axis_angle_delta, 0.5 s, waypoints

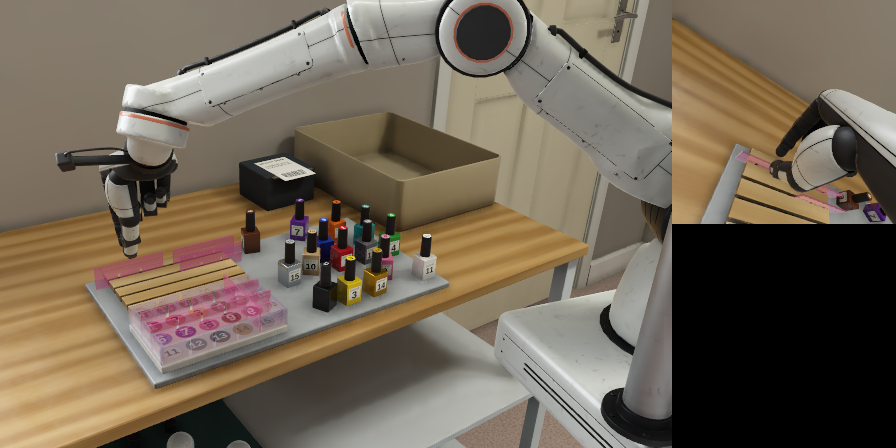R 543 635 85, 9 1 -100, 99 9 9, 0, tips 21 51 177, 23 81 178, 9 62 105, -14 57 94, -30 55 84. Camera -487 717 593, 83 -35 -43, -37 -93 4

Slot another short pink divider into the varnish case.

position: 0.0 0.1 -0.8; rotation: 0.98 0.10 -0.17 0.4; thumb: 0.0 0.0 0.0; index: 0.0 0.0 0.0; middle: 0.0 0.0 -0.1; ring: 0.0 0.0 0.0; little: 0.1 0.1 -0.1
